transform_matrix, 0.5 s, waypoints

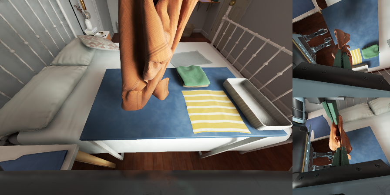R 455 -94 1230, -1 72 -69, 100 0 -1, 3. L 451 29 1235, -1 0 -100, 85 -52 0, 3. Base. Head 0 52. Camera 212 0 1231, 62 0 -78, 0 -100 0
right matrix: 0.003 1.000 -0.008 0.455 0.690 0.004 0.724 -0.094 0.724 -0.007 -0.690 1.230; gripper: 0.003
left matrix: 0.523 0.852 -0.007 0.451 0.852 -0.523 -0.003 0.029 -0.006 -0.004 -1.000 1.235; gripper: 0.003
base: 0.000 0.000 0.000
head: 0.000 0.899

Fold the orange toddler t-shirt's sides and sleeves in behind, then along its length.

right matrix: 0.002 1.000 -0.008 0.455 0.690 0.004 0.724 -0.094 0.724 -0.007 -0.690 1.230
left matrix: 0.523 0.852 -0.007 0.451 0.852 -0.523 0.006 0.030 0.001 -0.009 -1.000 1.237; gripper: 0.043
